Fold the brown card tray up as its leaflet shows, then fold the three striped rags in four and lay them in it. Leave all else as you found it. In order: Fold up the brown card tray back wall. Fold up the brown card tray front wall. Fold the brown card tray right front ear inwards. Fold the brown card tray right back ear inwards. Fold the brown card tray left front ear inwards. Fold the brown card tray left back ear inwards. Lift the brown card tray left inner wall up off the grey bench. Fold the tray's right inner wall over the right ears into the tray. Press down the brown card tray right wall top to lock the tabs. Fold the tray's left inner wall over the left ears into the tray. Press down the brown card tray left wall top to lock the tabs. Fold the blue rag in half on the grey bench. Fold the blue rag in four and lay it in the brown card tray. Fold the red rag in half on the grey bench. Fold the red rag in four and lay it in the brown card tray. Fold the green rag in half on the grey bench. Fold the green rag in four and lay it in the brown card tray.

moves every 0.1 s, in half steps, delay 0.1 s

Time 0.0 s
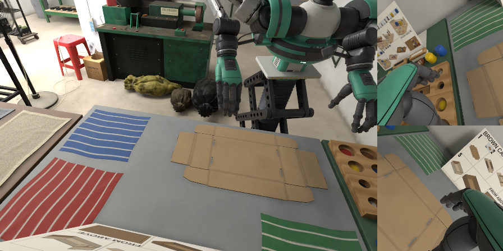C540 R541593393500600500513500401096t515488623i521606624m504606625r487607622l472604602e519520496 L627595381500600501488499599096t515512623i521394624m504394625r487393622l472396602e706558426

hold
R502500500 L502500500
R504500498 L504500500 B500499499
R508498499 L508500501 B500498498
R512498497500498500500 L512498501500498500500 B500496497
R514500497 L516498501 B500495497
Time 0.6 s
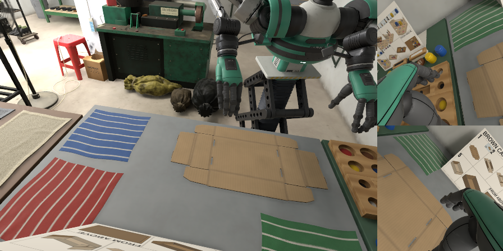C540 R541593393500600500512500401096t515488623i521606624m504606625r487607622l472604602e519520496 L627595380500600501489499599096t515512623i521394624m504394625r487393622l472396602e707559426

R518500495500498500500 L518498501500498500500 B500494496
R520500495500498500500 L520500501500498500500 B500494494
R524500494500498500500 L526500500 B500493493
R529500492500498500500 L530500500500498500500 B499491493
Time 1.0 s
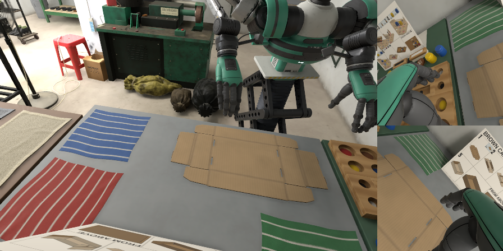C540 R541593393500600500512500401096t515488623i521606624m504606625r487607622l472604602e515520495 L627595380500600501488499599096t515512623i521394624m504394625r487393622l472396602e707559426

R533500492500496500500 L534500502500496500500 B499490493
R533498492 L534500502 B499489491
R535500492500496500500 L538498503500496500500 B500489490
R541500489500496500500 L542498501500496500500 B500488490
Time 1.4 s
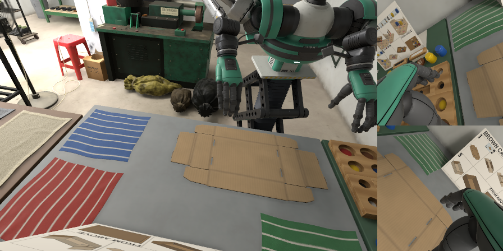C540 R541593393500600500512500401096t515488623i521606624m504606625r487607622l472604602e510521494 L627595381500600501489499599096t515512623i521394624m504394625r487393622l472396602e707560425

R545500487500496500500 L544500501500496500500 B500487490
R545498487500496500500 L546500501500496498500e539496515 B500486489
R547500489500494500500 L548500503500496498500e539494515 B499485488
R549500489500494500500e492514467 L550498503500494500500e543496517 B499485487
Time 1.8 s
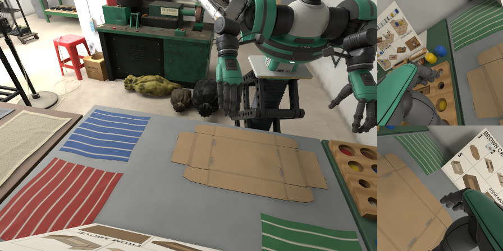C540 R541593393500600501513501401096t515488623i521606624m504606625r487607622l472604602e502523492 L627595380501600500489500599096t515512623i521394624m504394625r487393622l472396602e707559425

R551502487500494500500e492518463 L552500503 B499484487
R553498485500494500500 L554498502500494500500 B500484487
R555500486500494500500 L556502500 B500483487
R555500486 L556500502502494500500 B499483486
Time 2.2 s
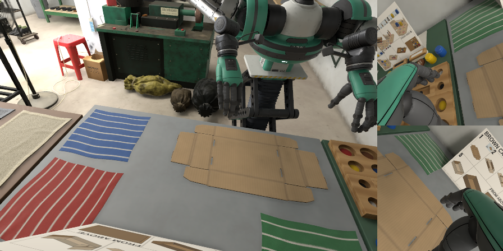C540 R541593393499600501513501401096t515488623i521606624m504606625r487607622l472604602e496526489 L627595381500600500488500599096t515512623i521394624m504394625r487393622l472396602e706560426

R553500485500496500500 L558498502500494500500 B499483486
R553498487500494500500 L558498504500494498500 B499483486
R555496486498494500500 L560498504500496498500 B500483486
R557498484498494500500 L560500502500494500500e544494531 B499482486
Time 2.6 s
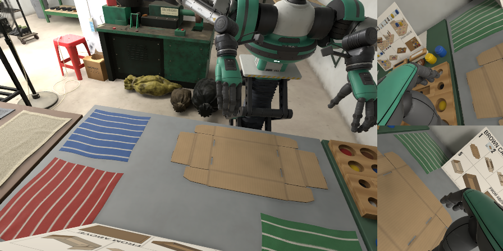C540 R540593393499600501512501401096t515488623i521606624m504606625r487607622l472604602e486528484 L627595381501600501489499599096t515512623i521394624m504394625r487393622l472396602e705561428

R557500484500494498500 L558500502500494500500 B499483486
R555500486500494498500 L556500502500494500500 B499483486
R553498487 L556500504500496500500 B500483486
R553498485498496500500 L556500502500496500500 B500483486
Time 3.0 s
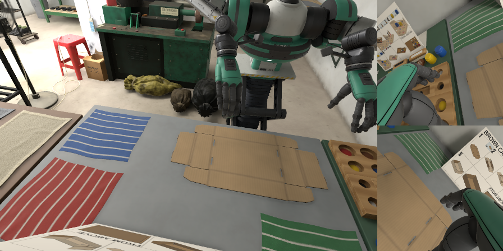C540 R540593394500600501512501401096t515488623i521606624m504606625r487607622l472604602e485520481 L626595381500600500489500599096t515512623i521394624m504394625r487393622l472396602e705560431

R551498485500494500500 L554500502502494500500 B499483487
R551500485500494500500 L552500501502494500500 B499484487
R549498487500494500500 L552498503500494500500 B499484488
R547498489 L550498503 B500485488
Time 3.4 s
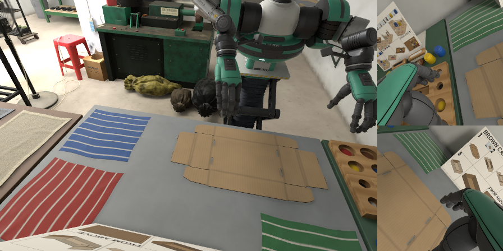C540 R540593394499600501512501401096t515488623i521606624m504606625r487607622l472604602e484513476 L626595380500600501489499599096t515512623i521394624m504394625r487393622l472396602e703560436

R547498487498496500500 L550500501500496498500 B500486488
R543500489498496500500 L546500501500496498500 B500487489
R541500489500496500500 L542500501500496500500 B499487489
R539498491500496498500 L540498501500496500500 B499488490
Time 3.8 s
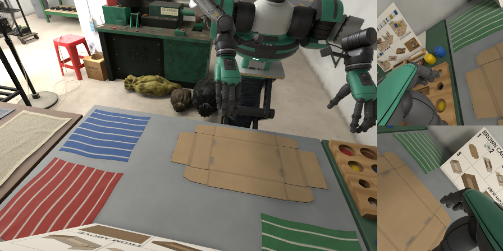C540 R540593393499600501512501401096t515488623i521606624m504606625r487607622l472604602e483510474 L626595380501600501489499599096t515512623i521394624m504394625r487393622l472396602e701559440

R535498490 L538498503500496500500 B499489491
R533500492500496500500 L534500502500496500500 B500490492
R531500492 L532502500 B500490492
R527500492500496500500 L528500500500498500500 B500491493
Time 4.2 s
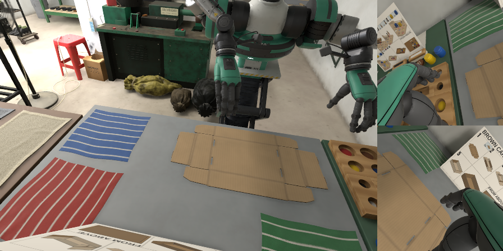C540 R540593394500600501512501401096t515488623i521606624m504606625r487607622l472604602e482508473 L626595380500600501489499599096t515512623i521394624m504394625r487393622l472396602e699559443

R522498493 L524498500500498500500 B500493494
R518498495 L520498501500498500500 B500494495
R516500497 L518500501500498500500 B500495496
R514500497500498500500 L514500501500498500500 B500496497
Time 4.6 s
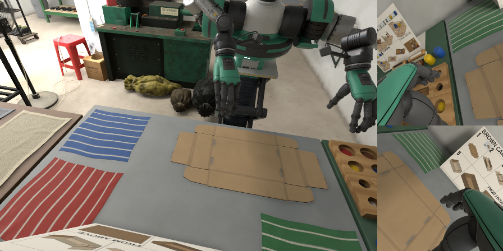C540 R540593394500600501511501401096t515488623i521606624m504606625r487607622l472604602e482507472 L625595380500600501490499599096t515512623i521394624m504394625r487393622l472396602e698558445

R510498497 L510498501 B500497498
L506500500 B500498498
hold
hold
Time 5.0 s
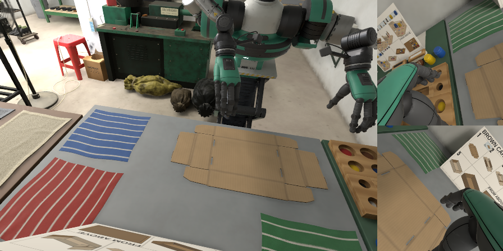C540 R539593394500600501512501401096t515488623i521606624m504606625r487607622l472604602e481507472 L625595380500600501489499599096t515512623i521394624m504394625r487393622l472396602e697558446

hold
hold
R494498500500502500500
R484494497498506498500
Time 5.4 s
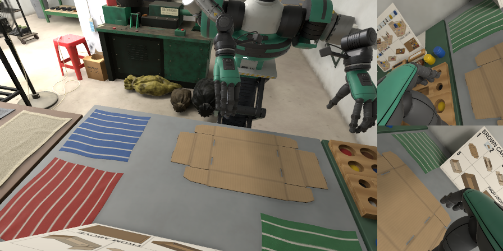C540 R539593394500600501511501401096t515488623i521606624m504606625r487607622l472604602e481507472 L625595380500600501489499599096t515512623i521394624m504394625r487393622l472396602e697558446

R468486494498512494500
R452480493497520492500e482498531
R436476494497526488500e479496541
R424472495495530486500e473500550
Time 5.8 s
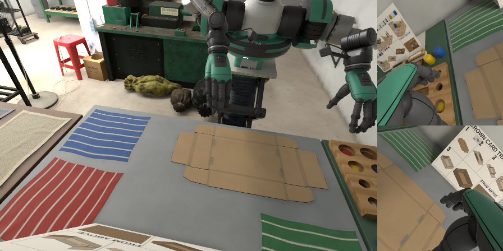C540 R531590392506600499499499400096t515488623i521606624m504606625r487607622l472604602e477507478 L625595380500600501490499599096t515512623i521394624m504394625r487393622l472396602e697558446

R414468496495536480500e466508560
R406466502494540476500e461516568
R403468508494544470500e459522573
R403472512494546466500e457532575
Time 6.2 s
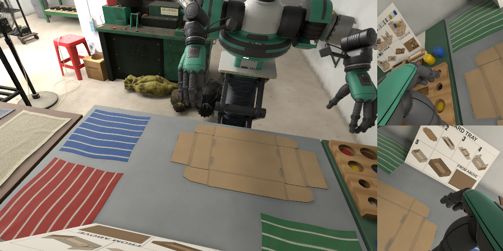C540 R513583392521597491471497404096t515488623i521606624m504606625r487607622l472604602e470510491 L625595380500600501490499599096t515512623i521394624m504394625r487393622l472396602e697558446

R409478516495546458500e457544577
R418486521493544451500e457558577
R435496520494542445500e459570571
R455506519494540439500e464582560
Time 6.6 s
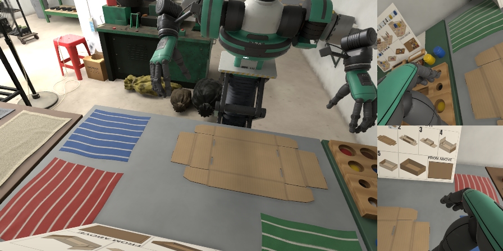C540 R497579395547585476444508418096t515488623i521606624m504606625r487607622l472604602e461521507 L625595380500600501490499599096t515512623i521394624m504394625r487393622l472396602e697558446

R477514513496536434500e467596548
R496518504498528436500e470606532
R489530489499518450500e475616510
R472548476502510474500e481622489
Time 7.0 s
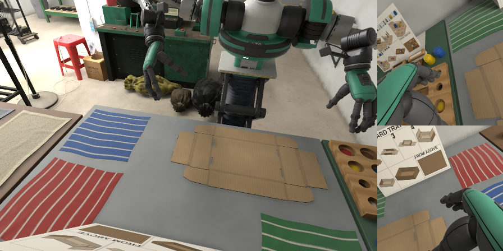C540 R494582395572558463437533430096t515488623i521606624m504606625r487607622l472604602e455542514 L625595380500600501490499599096t515512623i521394624m504394625r487393622l472396602e697558446

R466568466507502492500e490622467
R481572455508494505500e500614446
R503574448509486511500e509602430
R530570440509478517500e520594411
